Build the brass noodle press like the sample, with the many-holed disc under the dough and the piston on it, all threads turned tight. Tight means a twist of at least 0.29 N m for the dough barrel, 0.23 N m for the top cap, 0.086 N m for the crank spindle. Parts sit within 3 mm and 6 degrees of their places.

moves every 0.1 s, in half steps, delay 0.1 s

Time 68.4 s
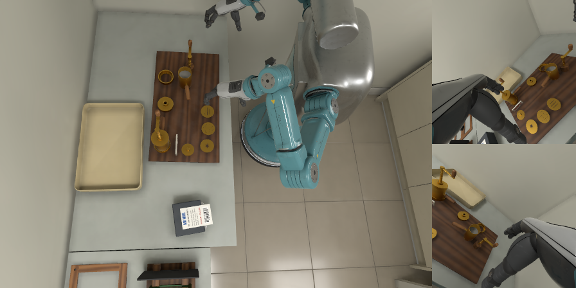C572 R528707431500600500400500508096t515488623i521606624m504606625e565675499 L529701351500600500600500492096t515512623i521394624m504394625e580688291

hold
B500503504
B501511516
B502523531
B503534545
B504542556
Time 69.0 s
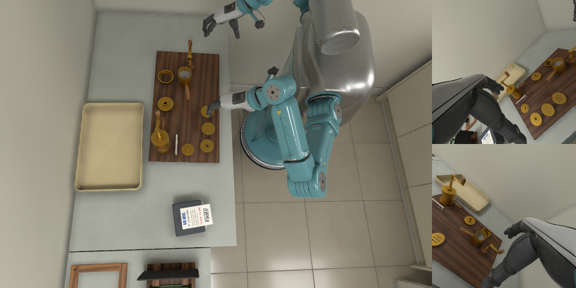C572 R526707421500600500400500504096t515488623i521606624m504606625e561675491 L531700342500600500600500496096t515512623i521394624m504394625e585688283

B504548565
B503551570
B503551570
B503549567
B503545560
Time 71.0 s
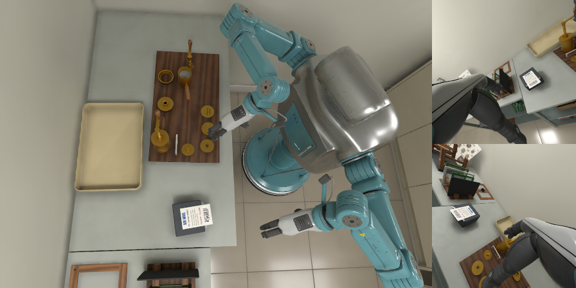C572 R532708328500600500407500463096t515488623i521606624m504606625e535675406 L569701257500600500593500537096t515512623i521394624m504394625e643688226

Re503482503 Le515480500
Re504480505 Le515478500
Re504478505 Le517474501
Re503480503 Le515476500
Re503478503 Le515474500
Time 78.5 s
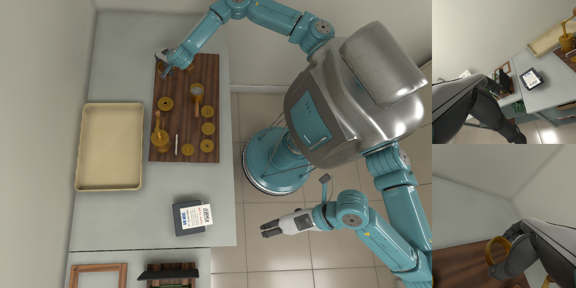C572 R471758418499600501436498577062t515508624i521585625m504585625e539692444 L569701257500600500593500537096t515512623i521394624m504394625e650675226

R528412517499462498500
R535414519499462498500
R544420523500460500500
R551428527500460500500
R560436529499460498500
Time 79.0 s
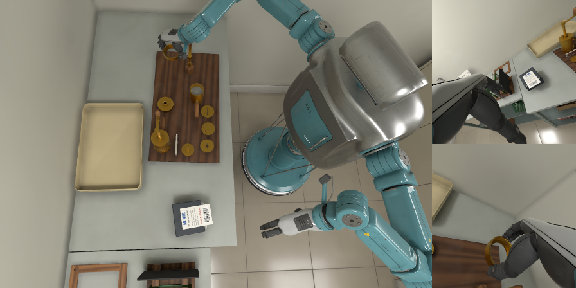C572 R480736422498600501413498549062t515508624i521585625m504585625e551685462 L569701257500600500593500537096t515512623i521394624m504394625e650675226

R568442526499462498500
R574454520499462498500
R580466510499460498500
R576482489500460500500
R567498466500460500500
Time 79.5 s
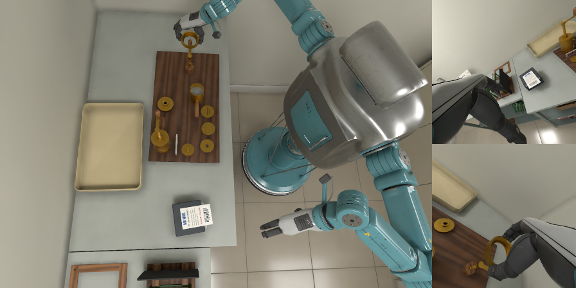C572 R499724427498600500401498515062t515508624i521585625m504585625e570689477 L569701257500600500593500537096t515512623i521394624m504394625e650675226

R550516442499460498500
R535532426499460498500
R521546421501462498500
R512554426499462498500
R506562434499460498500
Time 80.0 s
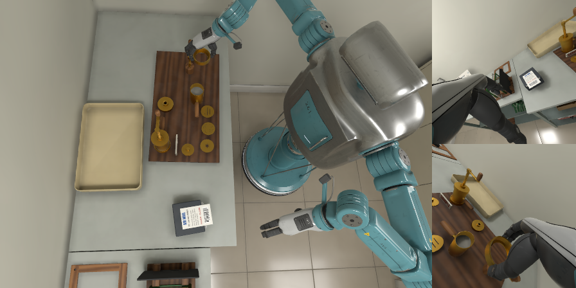C572 R509731411498600501402498480062t515508624i521585625m504585625e572690479 L569701257500600500593500537096t515512623i521394624m504394625e650674226

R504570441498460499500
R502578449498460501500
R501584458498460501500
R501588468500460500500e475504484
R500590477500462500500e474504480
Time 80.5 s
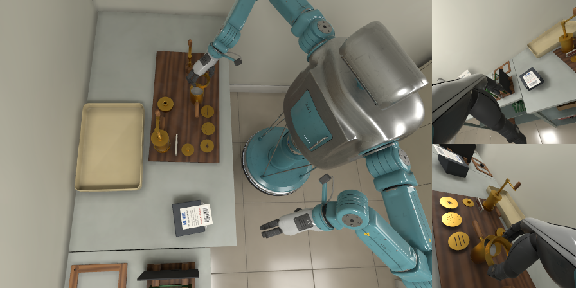C572 R510748398499600500414499449062t515508624i521585625m504585625e565691475 L569701257500600500593500537096t515512623i521394624m504394625e650674226

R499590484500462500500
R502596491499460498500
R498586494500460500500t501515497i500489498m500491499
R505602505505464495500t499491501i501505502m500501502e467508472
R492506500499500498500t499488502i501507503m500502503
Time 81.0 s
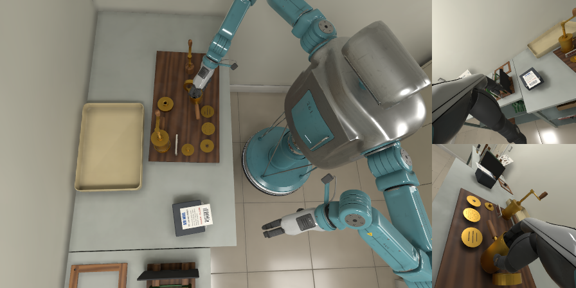C572 R508763391492599494441490420023t516530622i520566621m504570621e560692471 L571700257499600500593500537096t515512623i521394624m504394625e650674227

Rt498488502i502510504m501505504
R495504505504512493500t499495501i502512505m501507505
Rt500499500i502514505m501508505 L494498500
R494506500505506495500i502516504m500509505
Ri501507501
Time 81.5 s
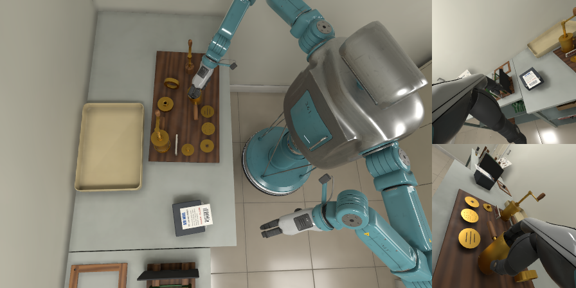C572 R507763391492599493438489422042t515518624i522576626m505573624e561693472 L569701257500600500593500537096t515512623i521394624m504394625e650675226

Ri500505500m499506504
Ri500501499
Ri500499499
Ri500498499
Ri500498500
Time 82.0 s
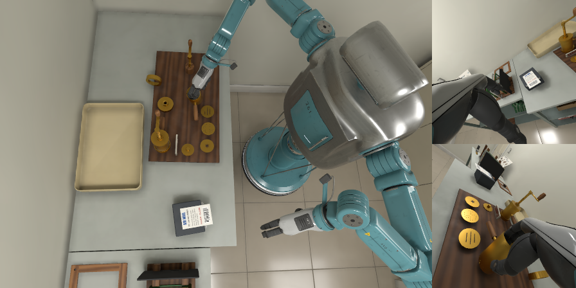C572 R508762391492600494438490422045t515518624i522580626m504576626e561692472 L569701257500600500593500537096t515512623i521394624m504394625e650674226

Ri500498500m500503502
Ri500497500
Rm500503501
hold
hold
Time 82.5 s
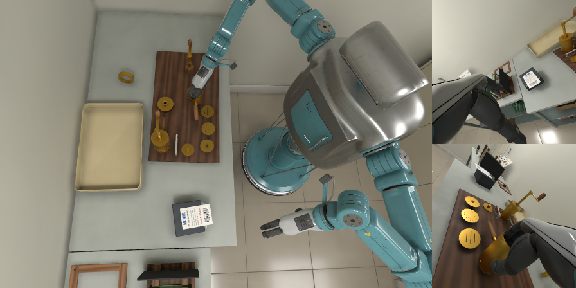C572 R508762391492600494438490422042t515518624i522576626m504575626e561692472 L569701257500600500593500537096t515512623i521394624m504394625e650674226

Ri499499499
hold
Rm500505502
hold
Ri501501501
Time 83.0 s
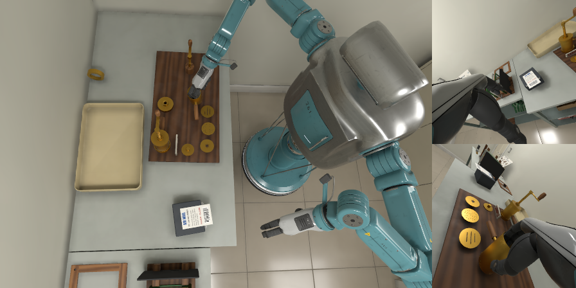C572 R508762391492600494438491422041t515518624i521575625m504574625e561692472 L569701257500600500593500537096t515512623i521394624m504394625e650674226

hold
hold
Rm500505502
hold
hold
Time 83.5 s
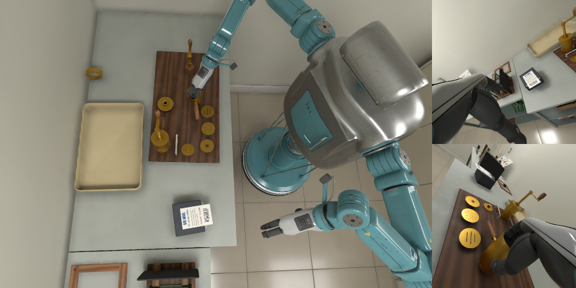C572 R508762391492600494438491422042t515518624i521575626m504575625e561692471 L569701257500600500593500537096t515512623i521394624m504394625e650674226

R502510506501502498500
R503508512501504498500
R506504515501508496500
R507502517503508495500
R507498519501508498500
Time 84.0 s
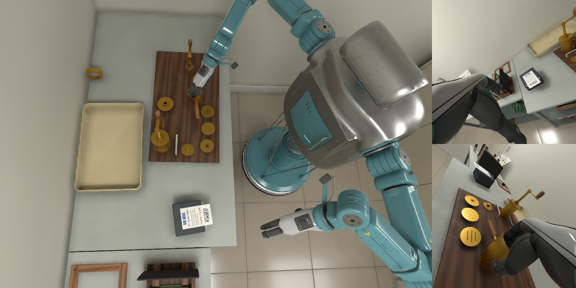C572 R509762393493600494436491424043t515518624i521575626m504577626e562693473 L569701257500600500593500537096t515512623i521394624m504394625e650674226

R505496517502508499500i500500499m500501500
R504496515502508499500
R503490510501508498500m500499499
R502484506501508498500m500498499
R501474502503508495500i500500501m500497499
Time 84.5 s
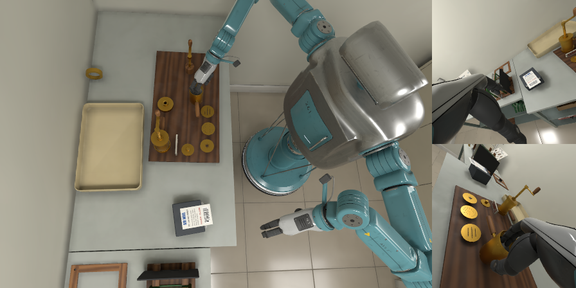C572 R510761397494600496431493428043t515518624i521575625m504578626e566693475 L569701257500600500593500537096t515512623i521394624m504394625e650674226

R500462500504512493500
R498452499504514493500
R498450499504514493500
R498456499504512493500
R499466498505510495500
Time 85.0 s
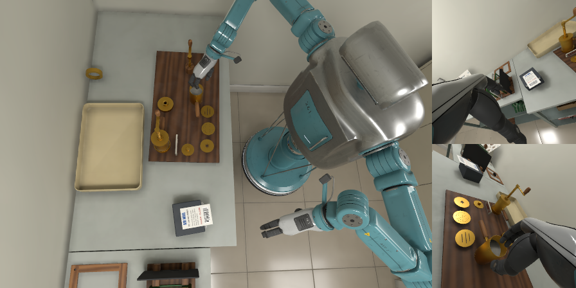C572 R510750397499600499423499436042t515518624i521575626m504576625e566691475 L569701257500600500593500537096t515512623i521394624m504394625e650674226

R500480500503506497500
hold
hold
hold
hold
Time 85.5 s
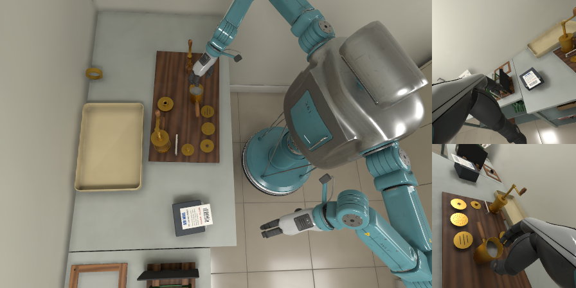C572 R510746397501600501421502439042t515518624i521575626m504576625e565690474 L569701257500600500593500537096t515512623i521394624m504394625e650674226

hold
R499500498498502499500
R501500496495504497500
R505498490490506493500
R510494483482512487500
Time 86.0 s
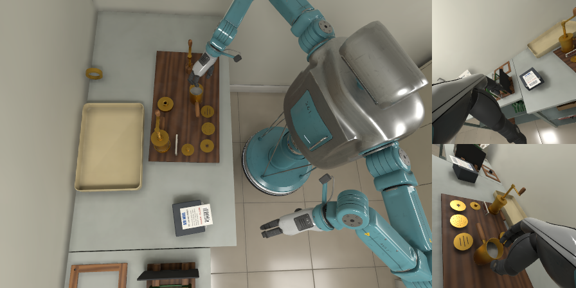C572 R510746396502600499420501440042t515518624i521575626m504576625e565690474 L569701257500600500593500537096t515512623i521394624m504394625e650674226

R514490475472518481500
R514486469462524477500
R515478465454530471500
R514468461448534465500
R509458460442540458500
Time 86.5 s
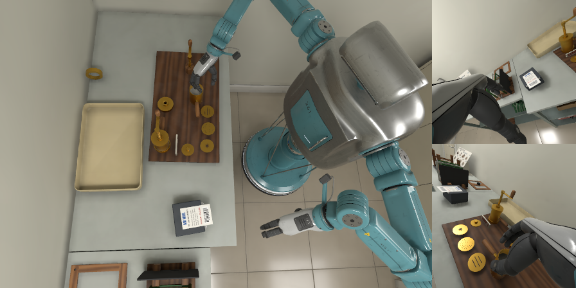C572 R515742387519592466410503457042t515518624i521575626m504576625e566691476 L569701257500600500593500537096t515512623i521394624m504394625e650674226

R502446462436546452500
R494434471430550445500
R482422480424554438500
R467412493419558434500
R453408509413562429500
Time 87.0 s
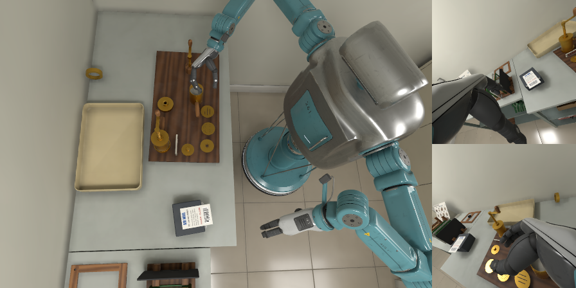C572 R514726378526548416405528487042t515518624i521575626m504576625e571692478 L569701257500600500593500537096t515512623i521394624m504394625e650674226

R440404530410564424500e525500514
R429404551405562421500e525496514
R421410574401562422500
R414420593395564422500
R416430599388562422500
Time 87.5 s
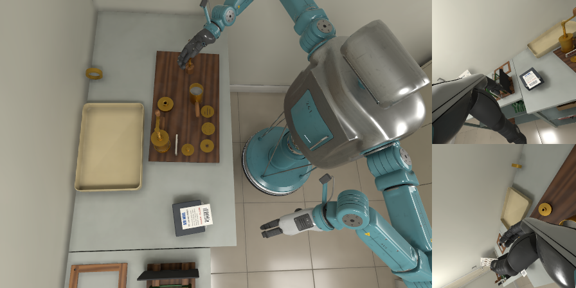C572 R493696390468459414442580483042t515518624i521575626m504576625e577692481 L569701257500600500593500537096t515512623i521394624m504394625e650674227

R421440589384556429500 Le496510499
R429462570384548437500e479518491
R437482549388542444500e466520485
R453506538393540445500e461512480
R467540537398542442500e463510479 Le501494502
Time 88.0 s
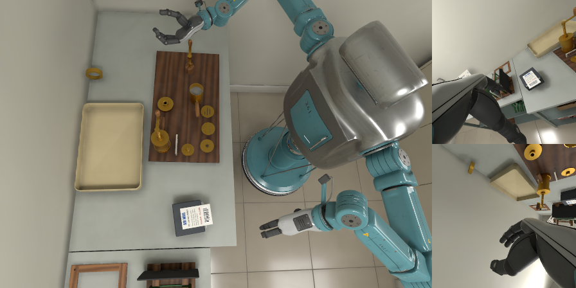C572 R472685412415448497467558425042t515518624i521575626m504575625e575691480 L569701257500600500593500537096t515512623i521394624m504394625e650675226

R477568536405542436500e469552480 Le501494502
R490590538412542433500e478570481
R501612556407550421500e487582485
R511630582398560406500e494580487
R522632600403562401500e504570493
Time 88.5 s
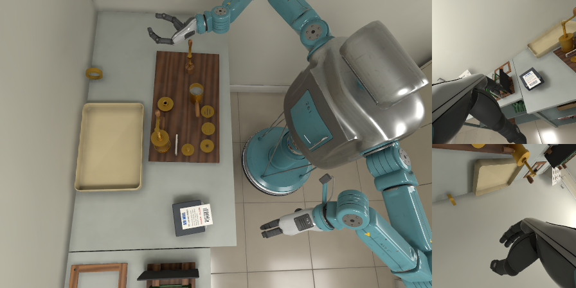C572 R468695417407489536463525411042t515518624i521575626m504575625e567696476 L569700257500600500593500537096t515512623i521394624m504394625e650674226

R532604597418556411500e510546499
R537558573441538432500e509522502
R534524546459524451500e504508501
R533512530466516460500e505500503
R535506521467510464500e505500503
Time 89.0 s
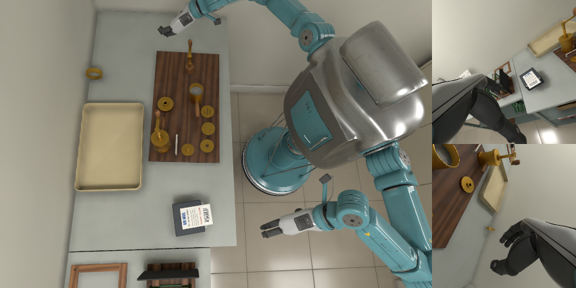C572 R477719437448572547437505423042t515518624i521575626m504575625e569705476 L569701257500600500593500537096t515512623i521394624m504394625e650675226

R535502515467506466500e505502503
R534498511471504471500
R533494505476502476500
R530494502479500479500
R523492502481498483500
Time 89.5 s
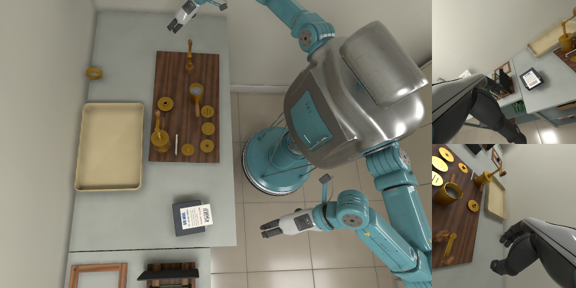C572 R486720440470591529435502424042t515518624i521575626m504575625e570706476 L569701257500600500593500537096t515512623i521394624m504394625e650674226

R519494501485498485500e503496503
R515494500489500491500e503492503
R508496500495500495500
R504498499
hold
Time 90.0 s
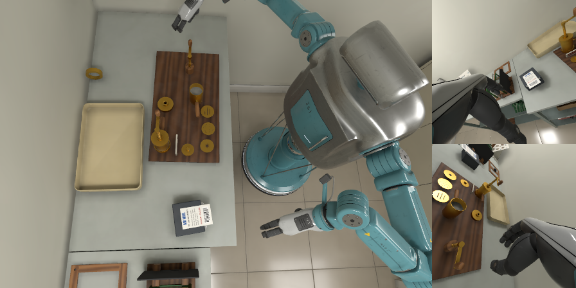C572 R491718439480596517436500423042t515518624i521575626m504575625e571706477 L569700257500600500593500537096t515512623i521394624m504394625e650674226

hold
hold
hold
B500497505
B501491516
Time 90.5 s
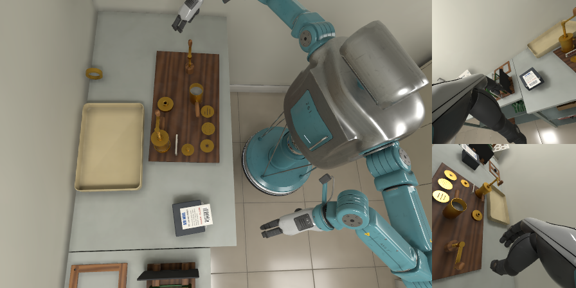C572 R491718439480596517436500423042t515518624i521575626m504575625e571706477 L569701257500600500593500537096t515512623i521394624m504394625e650674226

B502484530
B502477543
B503472554
R501500502 B504467563
B505464569
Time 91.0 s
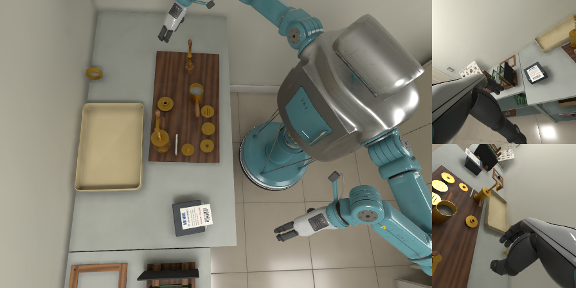C572 R476718425478596514448500414042t515518624i521575626m504575625e552706475 L580701256500600500586500551096t515512623i521394624m504394625e663674237

B505462573
B505462574
B505463572
B505465568
B504468561
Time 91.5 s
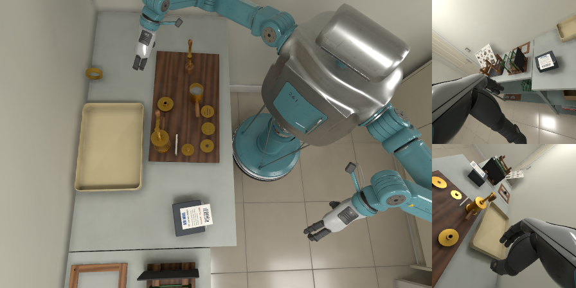C572 R456718397475597508471500404042t515518624i521575626m504575625e514706462 L598701259500600500571500570096t515512623i521394624m504394625e685674263

B503473551
B502479540
B501486528
B501493514
hold
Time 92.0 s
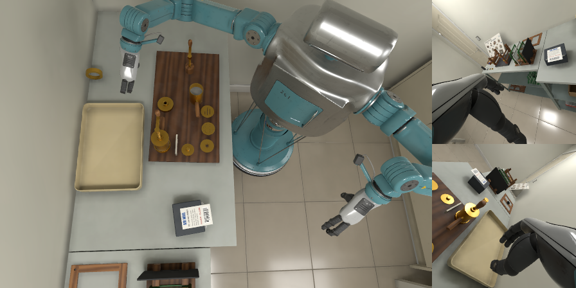C572 R445718373474597503489500401042t515518624i521575626m504575625e491706449 L611701264500600500557500582096t515512623i521394624m504394625e695674283

hold
hold
hold
hold
Ri500501500
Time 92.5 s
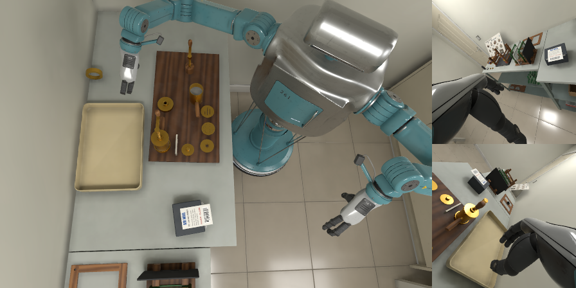C572 R445718373474596503489500401042t515518624i521575626m504575625e491706448 L611701264500600500557500582096t515512623i521394624m504394625e695674284

R495504504501500502500t500494500i500507500m500506500
R488512510501500504500t500488500i500512500m500512500
R478520517500498506500t500484500i500516500m500516500
R467530524501498510500t500485500i500515500m500515500
R457538533501498512500t500490500
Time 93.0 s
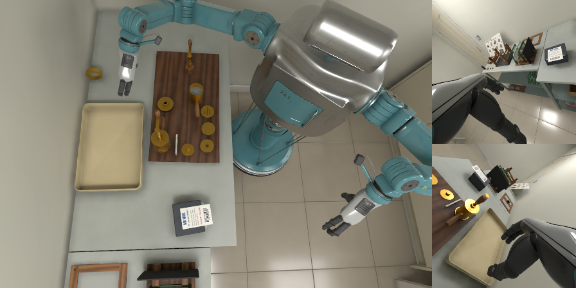C572 R442721376471596503490500401069t515505624i521589626m504589626e491709448 L611701264500600500557500582096t515512623i521394624m504394625e695674284

R449546540502498514500
R442552546501496518500
R437556547502496520500
R433560550502496520500
R430562553502498522500
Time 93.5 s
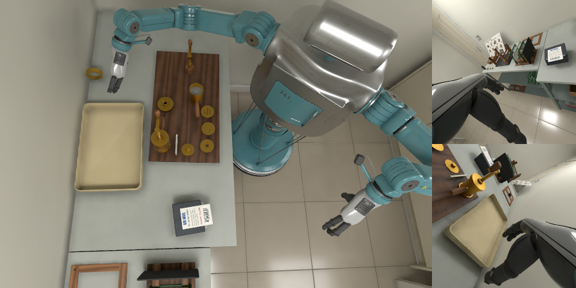C572 R427734387457590502493499400083t515498624i521596626m504596626e496720449 L611701264500600500557500582096t515512623i521394624m504394625e695674284

R429566556502498522500
R430564553502496522500
R431562551502496522500
R435558548502496520500
R440554544501498518500
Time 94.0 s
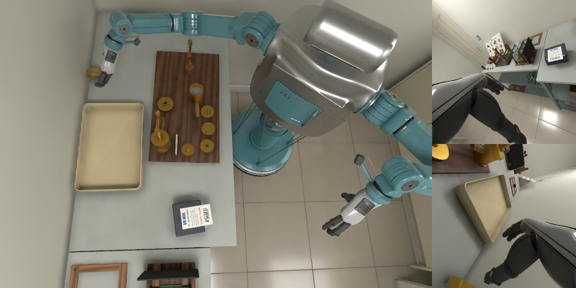C572 R408750401441581502496500400083t515498624i521596626m504596626e499726448 L611701264500600500557500582096t515512623i521394624m504394625e695674284

R445550541501498518500
R452542537501498516500
R461534530501498512500
R473524520500498508500
R482514511502500506500
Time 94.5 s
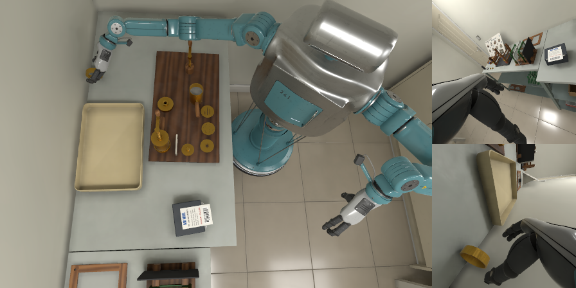C572 R396761410431573501499500400083t515498624i521596626m504596626e497727443 L611701264500600500557500582096t515512623i521394624m504394625e695674284

R491508505
hold
hold
hold
hold
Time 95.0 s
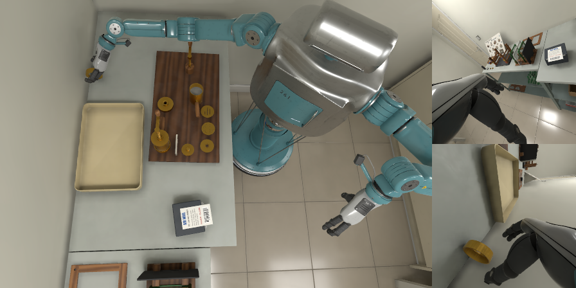C572 R394763411430571501499500400083t515498624i521596626m504596626e495727441 L611701264500600500557500582096t515512623i521394624m504394625e695674284

R500498500e501492510
Re498480523
Re498468530
Re496464528
Re494462524
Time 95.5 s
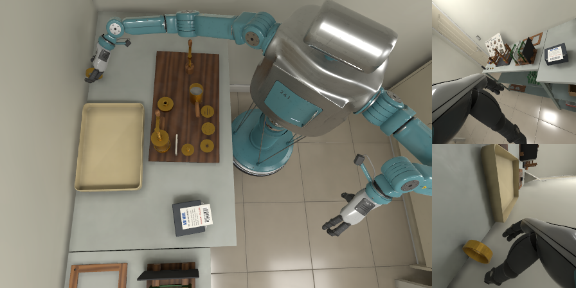C572 R394762411430571501499501400083t515498624i521596626m504596626e495723444 L611701264500600500557500582096t515512623i521394624m504394625e695674284

R500500500498498501500e495462520
Re492460515
Re495462512
R500500500500500500500e492464509
Re493466504
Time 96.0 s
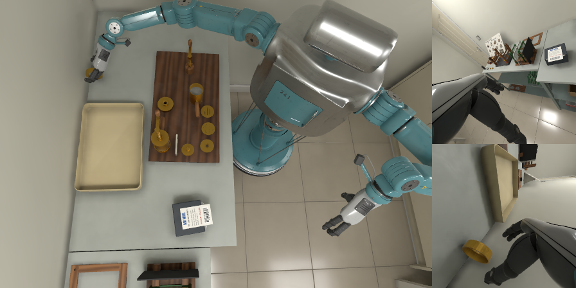C572 R393762411429571500499500400083t515498624i521596626m504596626e493713449 L611701264500600500557500582096t515512623i521394624m504394625e695674284

R500500500
Re498488501
hold
hold
hold
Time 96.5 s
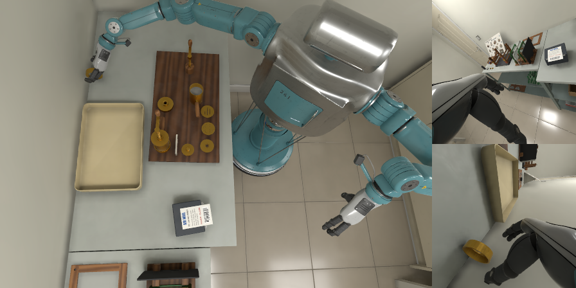C572 R394762411429571501499500400083t515498624i521596626m504596626e492708450 L611701264500600500557500582096t515512623i521394624m504394625e695674284

R498504499
R495510495
R491518492
R488518489
R490518488
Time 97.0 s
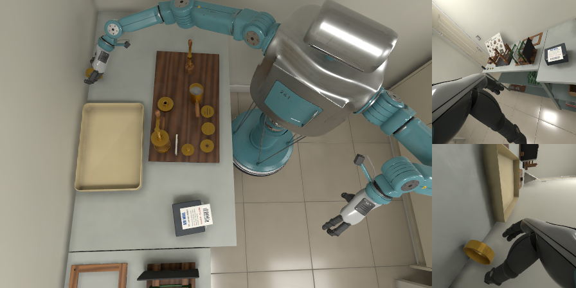C572 R392765410429571500499500400083t515498624i521596626m504596626e492711447 L611701264500600500557500582096t515512623i521394624m504394625e695674284

R493514490
R497510488
R500506485
R502504485
R501502483
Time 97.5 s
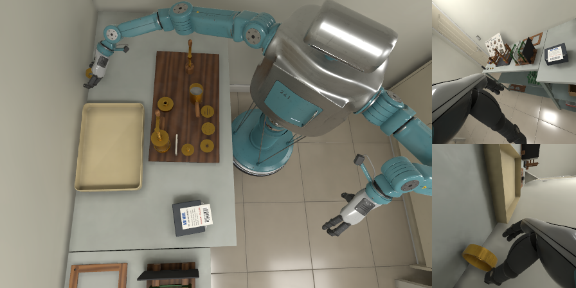C572 R391768407429571500499500400083t515498624i521596626m504596626e490714442 L611701264500600500557500582096t515512623i521394624m504394625e695674284

R501500483
R501498483
R501500483
R502500485
R502500485
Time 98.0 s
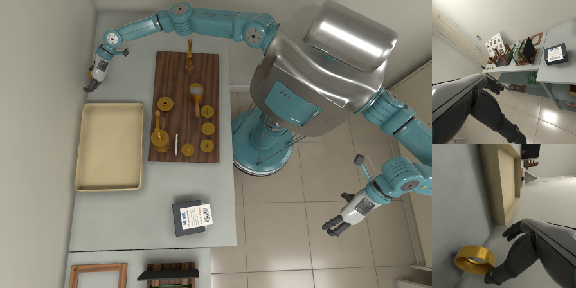C572 R391768402429571501499500400083t515498624i521596626m504596626e490715442 L611701264500600500557500582096t515512623i521394624m504394625e695674284

R501500489
hold
hold
hold
hold
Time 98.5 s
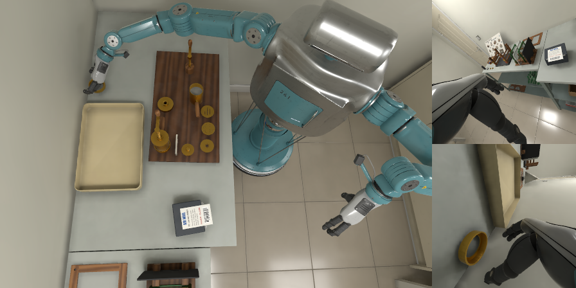C572 R392768401429571500499500400083t515498624i521596626m504596626e490715441 L611701264500600500557500582096t515512623i521394624m504394625e695674284

hold
hold
hold
R502502499499506496500
R502506501498512492500
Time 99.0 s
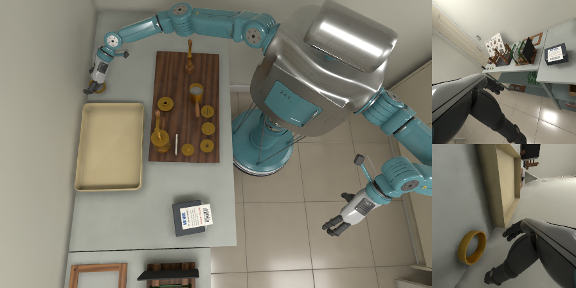C572 R392768401430571501499500400083t515498624i521596626m504596626e490715441 L611701264500600500557500582096t515512623i521394624m504394625e695674284

R503510503498520486500
R504514505497526482500
R506516507496530478500
R506516507496530478500
R505516505496528478500
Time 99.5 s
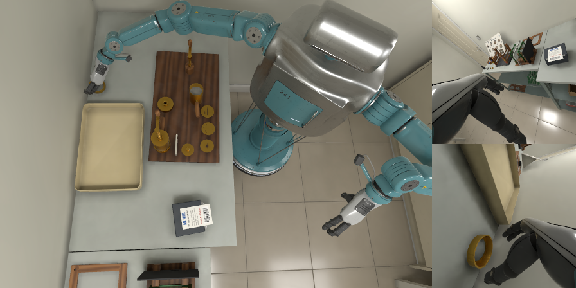C572 R393772402442581512478499403083t515498624i521596626m504596626e489713441 L611701264500600500557500582096t515512623i521394624m504394625e695674284

R504516505495526483500
R503518503496518487500
R502522501498510492500
R502524499499504496500
R501524502
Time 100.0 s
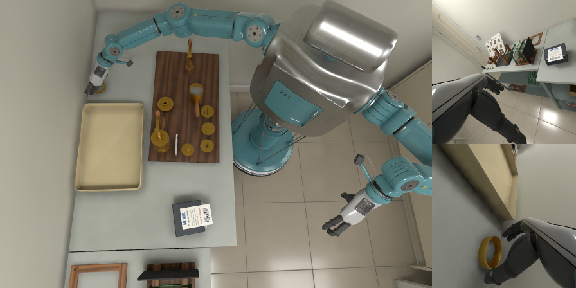C572 R395776403455587518462500407083t515498624i521596626m504596626e488713438 L611701264500600500557500582096t515512623i521394624m504394625e695674284

R500518500
R500514500
R500508500
hold
hold
